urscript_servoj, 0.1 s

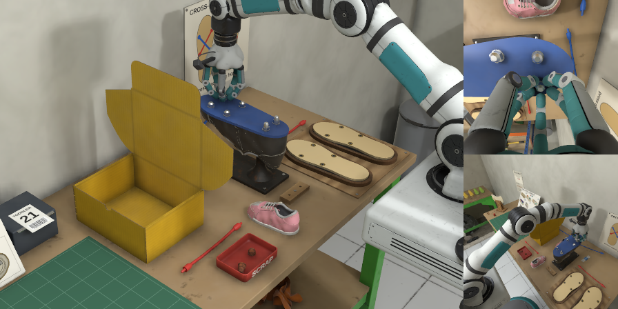R joints 5 53 57 0 69 52, 758 -61 1011, 0 0 -100, 54 -84 0, 21, tips 0 -18 147, 18 -6 146, 11 15 146, -11 16 147, -18 -6 146. Torso joints 722. Base. Camera -311 1224 1906, 52 -65 -55, -77 -64 3
servoj([0.0890, 0.9272, 1.0027, 0.0021, 1.2071, 0.9156])
rq_move(220)
set_thumb([0.000, -0.018, 0.147])
set_index([0.018, -0.006, 0.146])
set_middle([0.011, 0.015, 0.146])
set_ring([-0.011, 0.016, 0.147])
set_little([-0.018, -0.006, 0.146])
set_torso([0.722])
set_base([0.000, 0.000, 0.0000])

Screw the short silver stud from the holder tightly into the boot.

servoj([0.0883, 0.9289, 0.9996, 0.0024, 1.2101, 0.4674])
set_index([0.018, -0.005, 0.146])
set_middle([0.010, 0.014, 0.146])
set_ring([-0.012, 0.016, 0.147])
set_little([-0.018, -0.006, 0.147])
